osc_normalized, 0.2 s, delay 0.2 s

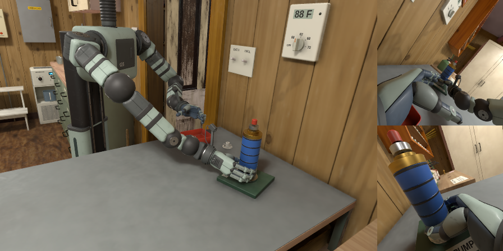R 721 -249 53, 81 49 -31, 52 -85 0, 51, tips 13 9 105, 17 72 106, 3 73 105, -11 73 102. L 468 -84 137, 14 -99 -3, -99 -14 -1, 81, tips 13 10 103, 18 -89 104, 3 -89 105, -11 -90 102. Base. Camera 752 -983 470, -29 88 -37, 95 32 4

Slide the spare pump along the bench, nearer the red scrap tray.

[-0.171, 0.007, 0.002, 0.000, 0.000, 0.000, 0.10, 0.000, 0.000, 0.000, 0.000, 0.000, 0.000, 0.000, 0.000, 0.000, 0.000, 0.000, 0.000, -0.002, -0.002, 0.001, 0.000, 0.000, 0.000, -1.00, 0.000, 0.000, 0.000, 0.000, 0.000, 0.000, 0.000, 0.000, 0.000, 0.000, 0.000, 0.000, 0.000, 0.000, 0.000]
